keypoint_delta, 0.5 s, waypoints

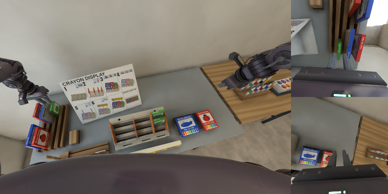R 399 477 385, 0 92 39, 82 -22 52, 18. L -595 622 358, 0 100 0, -97 0 -23, 22. Base. Head 0 57. Camera 768, 0 84 54, 100 0 0

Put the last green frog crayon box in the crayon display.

R500500500 L504548499 B500500500
